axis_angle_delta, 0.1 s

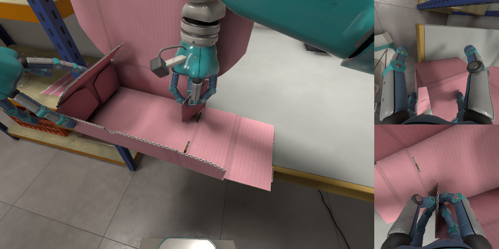R 421 0 834, -11 8 -99, 99 9 -10, 0, tips 0 -5 119, 10 0 120, 0 9 119, -8 0 118. L 401 263 863, 43 -30 -85, 78 60 18, 126, tips 0 73 123, 72 0 123, 0 -74 123, -73 0 123. Base. Head 1 51. Camera 149 2 1090, 63 1 -78, 2 -100 0

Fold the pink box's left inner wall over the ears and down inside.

right position: -0.1 -0.2 -1.4; rotation: -0.04 1.00 -0.06 2.2; gripper: 0.0; thumb: 0.0 2.4 -2.2; index: -3.3 0.0 -3.2; middle: 0.0 -3.3 -3.1; ring: 3.1 0.0 -3.0
left position: 0.6 -0.3 -1.0; rotation: 0.32 0.89 -0.34 10.1; gripper: 12.6; thumb: 0.0 0.0 0.0; index: 0.0 0.0 0.0; middle: 0.0 0.1 0.1; ring: -0.1 0.0 0.0
base: 0.0 0.0 0.0
